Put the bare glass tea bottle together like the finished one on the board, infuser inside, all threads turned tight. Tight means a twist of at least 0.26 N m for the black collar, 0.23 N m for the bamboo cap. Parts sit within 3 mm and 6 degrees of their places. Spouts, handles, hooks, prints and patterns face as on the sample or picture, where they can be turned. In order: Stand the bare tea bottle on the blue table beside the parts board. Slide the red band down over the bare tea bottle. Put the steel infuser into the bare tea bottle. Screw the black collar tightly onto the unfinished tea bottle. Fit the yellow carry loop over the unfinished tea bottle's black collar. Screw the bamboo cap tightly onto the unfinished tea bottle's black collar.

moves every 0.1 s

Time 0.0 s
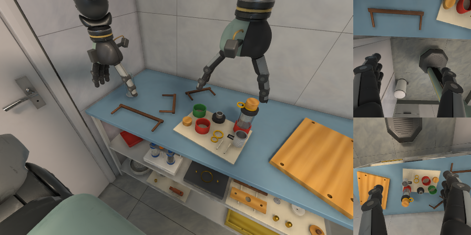C542 R537548335501600500413501549126t500425645i523574647m500574647r477574647e557480256 L451567367500600499587500451126t500576645i523426647m500426647r477426647e410486302

R501499498 L500499498
B504502496
B515506487
B528511476
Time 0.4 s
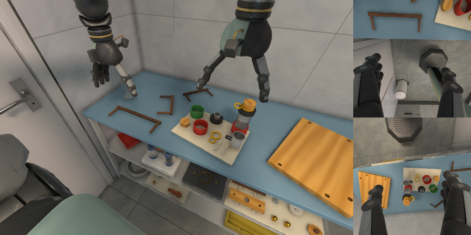C542 R537548335501600500413501549126t500425645i523574647m500574647r477574647e558480258 L451567367500600500587500451126t500576645i523426647m500426647r477426647e411486304

R502502504 B540515466
B546517461
B545517461
B539515465
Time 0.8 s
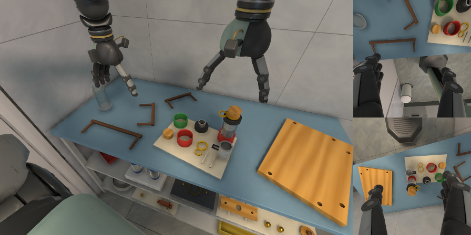C543 R537549335501600499413501549126t500425645i523574647m500574647r477574647e557480255 L451568367500600499587500451126t500576645i523426647m500426647r477426647e411486302

B528510474
L499495492 B515505487
hold
hold
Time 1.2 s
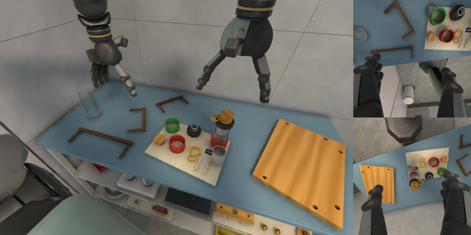C543 R536548334501600500413501549126t500425645i523574647m500574647r477574647e557479255 L450567366500600499587500451126t500576645i523426647m500426647r477426647e409486301

hold
hold
hold
hold
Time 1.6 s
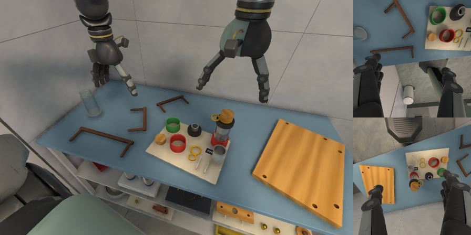C542 R537548335501600499413501549126t500425645i523574647m500574647r477574647e557480256 L451567367500600499587500451126t500576645i523426647m500426647r477426647e411486303

hold
hold
hold
L499499499
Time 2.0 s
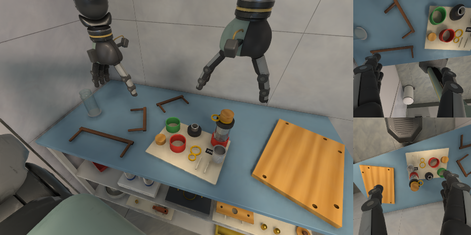C542 R536548335501600500413501549126t500425645i523574647m500574647r477574647e557479256 L450567367500600499587500451126t500576645i523426647m500426647r477426647e410486303

L495501503501498500500t500496500i500504500m500504500r500504500
L488503508501496499500t500493500i500507500m500507500r500507500
L476506515503494498500t500490500i500510500m500510500r500510500
L464510521504491498500t500489500i500511500m500511500r500511500
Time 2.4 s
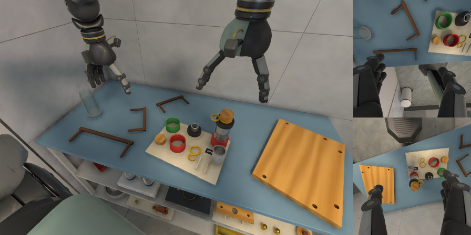C542 R536548335501600500413501549126t500425645i523574647m500574647r477574647e557480256 L442569372502600502590499457115t500568645i523435647m500435647r477435647e407488303

L457512524505489498500t500490500i500511500m500511500r500511500e490508500
L455512527505488499500t500492500i500504500m500504500r500504500e491508501
L455512528506488499500i500504500m500504500r500504500e489512505
L455513528506488499500t500498501i500503500m500503500r500503500
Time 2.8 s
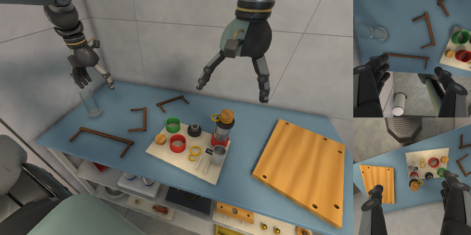C542 R537548335501600500413501549126t500425645i523574647m500574647r477574647e557480256 L423576385503599510597499474099t500559646i523442647m500442647r477442647e402493303

L455513528506488499500t500505500i500501500m500501500r500501500
L455513527506488499500t500502499i500501500m500501500r500501500
L455512528507488500500t500498499
L456512527506488500500t500486501i500507501m500507501r500507501
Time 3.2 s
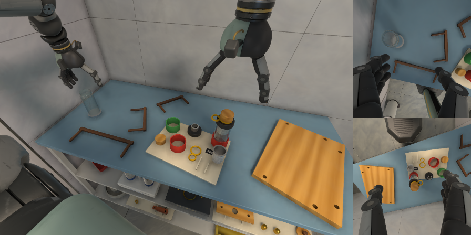C542 R537548335501600500413501549126t500425645i523574647m500574647r477574647e558480256 L403582397502598519600499492099t500560645i523444647m500444647r477444647e398500307

L457512526506488500500t500498500i500500499m500500499r500500499
L461511524506489500500t500495500i500502500m500502500r500502500
L472508517504492501500t500504499i500497499m500497499r500497499
L483504509503495501500i500498500m500498500r500498500
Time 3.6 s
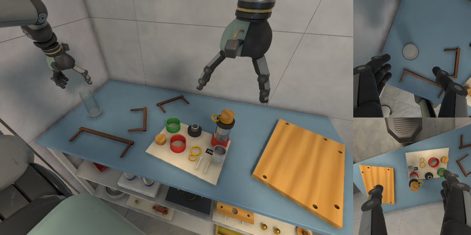C543 R537548335501600500413501549126t500425645i523574647m500574647r477574647e558479256 L389586406499597524600499505092t500555646i523446647m500446647r477446647e398506312

L493500503t500503499
hold
hold
hold
hold
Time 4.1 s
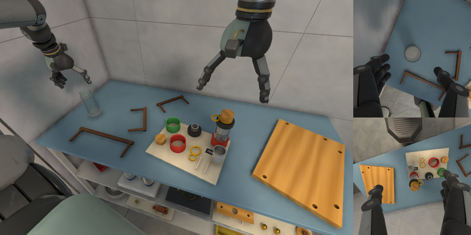C542 R537548334501600500413501549126t500425645i523574647m500574647r477574647e558479256 L387587408499597526600500507097t500558645i523444647m500444647r477444647e397507313

hold
L501498498
L502497497
hold
hold
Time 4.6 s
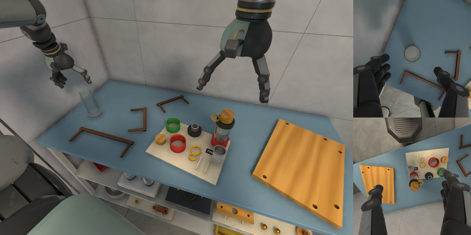C542 R537548335501600500413501549126t500425645i523574647m500574647r477574647e558479256 L387586408498597526600500507097t500558645i523444647m500444647r477444647e397506312

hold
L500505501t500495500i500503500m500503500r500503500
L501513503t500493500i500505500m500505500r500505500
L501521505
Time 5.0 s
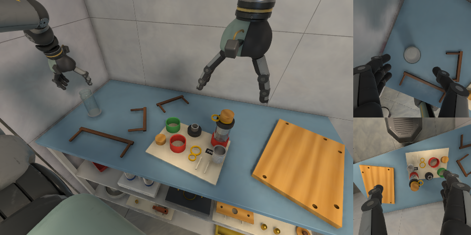C542 R537548335501600500413501549126t500425645i523574647m500574647r477574647e558479256 L387590409498597526600500507090t500554645i523447647m500447647r477447647e397508314

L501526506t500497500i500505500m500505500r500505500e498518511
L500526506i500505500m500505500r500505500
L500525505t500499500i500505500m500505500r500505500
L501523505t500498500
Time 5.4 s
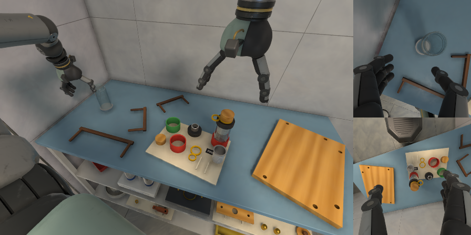C543 R537548334501600500413501549126t500425645i523574647m500574647r477574647e558479256 L387602412499597526600500507083t500552645i523452647m500452647r477452647e397514318

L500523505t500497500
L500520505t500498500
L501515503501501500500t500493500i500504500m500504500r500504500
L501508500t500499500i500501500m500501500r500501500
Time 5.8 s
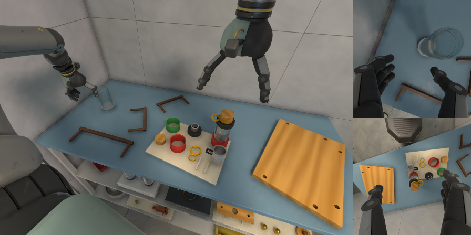C543 R537548334501600500413501549126t500425645i523574647m500574647r477574647e558479256 L387611414499597526600500506077t500549645i523454647m500454647r477454647e397519321

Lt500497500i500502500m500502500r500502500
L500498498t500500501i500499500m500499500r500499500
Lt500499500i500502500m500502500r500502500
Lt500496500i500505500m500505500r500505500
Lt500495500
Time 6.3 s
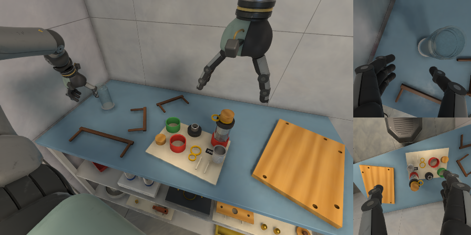C543 R537548334501600500413501549126t500425645i523574647m500574647r477574647e558479256 L387611414499596526600500506074t500547645i523456647m500456647r477456647e397519321

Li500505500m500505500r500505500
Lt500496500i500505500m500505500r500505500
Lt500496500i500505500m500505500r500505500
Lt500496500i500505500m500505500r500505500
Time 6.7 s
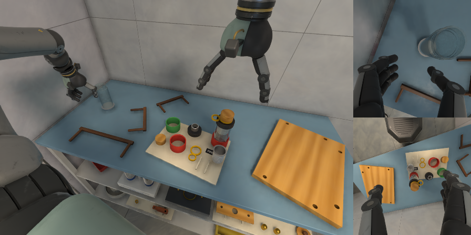C543 R537548334501600500413501549126t500425645i523574647m500574647r477574647e558479256 L387611414499596526600500506064t500543645i523461647m500461647r477461647e397519321

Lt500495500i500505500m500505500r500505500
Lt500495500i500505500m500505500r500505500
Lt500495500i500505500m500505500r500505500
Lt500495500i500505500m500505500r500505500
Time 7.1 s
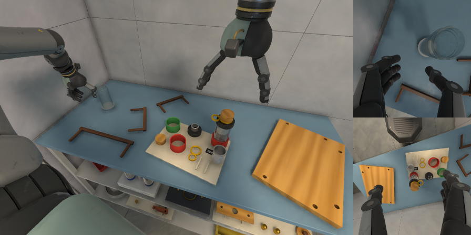C543 R537548334501600500413501549126t500425645i523574647m500574647r477574647e558479256 L387611414499596526600500506053t500538645i523467647m500467647r477467647e397519321

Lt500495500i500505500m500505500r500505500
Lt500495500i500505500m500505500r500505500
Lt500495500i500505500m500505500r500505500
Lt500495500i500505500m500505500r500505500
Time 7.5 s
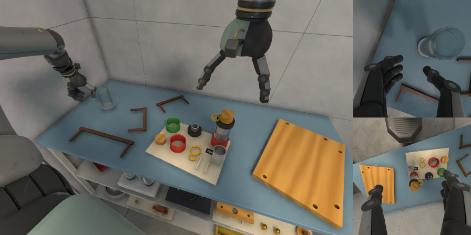C543 R537548334501600500413501549126t500425645i523574647m500574647r477574647e558479256 L387611414499596526600500506042t500533645i523473647m500473647r477473647e397519321

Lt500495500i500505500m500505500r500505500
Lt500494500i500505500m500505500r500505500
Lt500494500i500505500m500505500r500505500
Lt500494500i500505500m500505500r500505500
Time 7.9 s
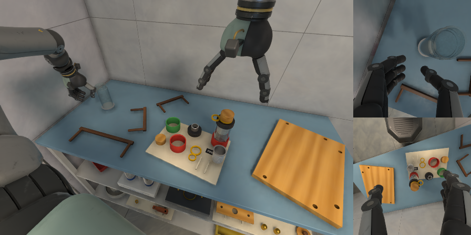C543 R537548334501600500413501549126t500425645i523574647m500574647r477574647e558479256 L387611414499596526600500506031t500527645i523478647m500478647r477478647e397519321

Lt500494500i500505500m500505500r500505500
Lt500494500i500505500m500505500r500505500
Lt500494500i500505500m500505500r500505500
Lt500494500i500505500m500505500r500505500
